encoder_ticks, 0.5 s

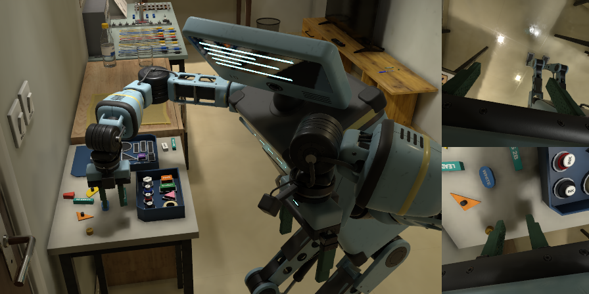R joints 124 40 -95 96 -88 86 -22, 544 -207 853, -1 0 -100, -98 20 1, 35. L joints 47 117 19 127 133 -99 42, 297 361 1096, 0 0 -100, 0 -100 0, 110. Torso joints 342. Base. Camera 636 839 1641, -32 -80 -52, -93 37 0
3454,2506,967,3143,1041,3029,1793,35,2588,3374,2264,3498,3557,916,2526,110,342,0,0,2048

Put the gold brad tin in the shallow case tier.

3413,2371,971,2883,1026,3007,1671,35,2588,3373,2263,3499,3557,916,2526,110,342,0,0,2048
